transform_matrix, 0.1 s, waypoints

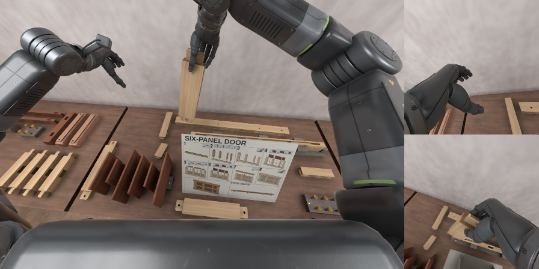R 514 32 436, -12 35 -93, 97 -17 -19, 22, tips 15 26 125, 22 64 126, 4 64 125, -13 63 122, -28 61 109. L 549 308 386, 35 -17 -92, -92 -26 -30, 85, tips 15 3 125, 21 -97 125, 4 -97 125, -13 -97 122, -27 -95 107. Base. Head 0 55. Camera 64 1 673, 57 0 -82, 0 -100 0
right matrix: 0.219 0.968 -0.119 0.514 0.922 -0.166 0.350 0.032 0.320 -0.186 -0.929 0.436; gripper: 0.022; thumb: 0.015 0.026 0.125; index: 0.022 0.064 0.126; middle: 0.004 0.064 0.125; ring: -0.013 0.063 0.122; little: -0.028 0.061 0.109
left matrix: 0.188 -0.919 0.346 0.549 -0.952 -0.257 -0.167 0.308 0.242 -0.298 -0.924 0.386; gripper: 0.085; thumb: 0.015 0.003 0.125; index: 0.021 -0.097 0.125; middle: 0.004 -0.097 0.125; ring: -0.013 -0.097 0.122; little: -0.027 -0.095 0.107
base: 0.000 0.000 0.000
head: -0.001 0.958

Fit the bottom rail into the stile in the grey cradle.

right matrix: 0.090 0.992 -0.087 0.487 0.984 -0.076 0.159 0.019 0.151 -0.100 -0.983 0.394; gripper: 0.008; thumb: 0.015 0.056 0.114; index: 0.021 0.046 0.120; middle: 0.004 0.058 0.123; ring: -0.013 0.058 0.121; little: -0.028 0.060 0.109
left matrix: 0.221 -0.965 0.144 0.539 -0.970 -0.232 -0.067 0.356 0.098 -0.125 -0.987 0.417; thumb: 0.015 0.001 0.125; ring: -0.013 -0.098 0.122; little: -0.027 -0.097 0.106
head: 0.000 0.949
